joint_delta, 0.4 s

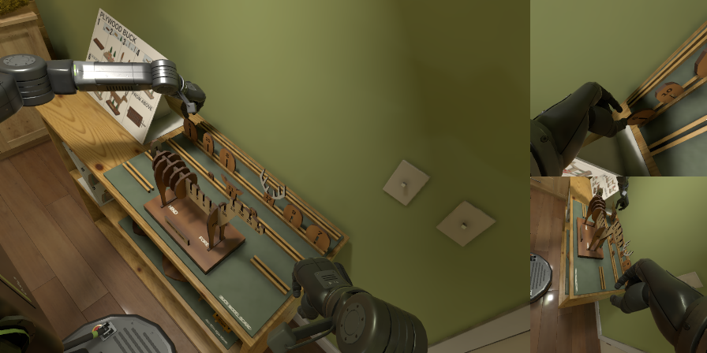R joints 90 85 -72 109 114 -74 -31, 377 -352 1155, 0 0 -100, 57 82 0, 5, tips 15 33 124, 16 61 126, 6 44 74, -10 40 66, -21 39 60. L joints 78 37 -82 68 49 -63 32, 651 300 990, -1 25 -97, -100 3 2, 5, tips 15 -33 124, 15 -61 125, 7 -43 74, -10 -40 66, -21 -39 60. Torso joints 378. Base. Camera 145 -382 1703, 54 36 -76, 68 -72 14

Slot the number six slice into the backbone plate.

R499501499500500501499501t500500500i499500500m500500500r500501499l501500499 L492494492496477503532499t500500500i500500500m500500500r500500500l500500500 B500500500
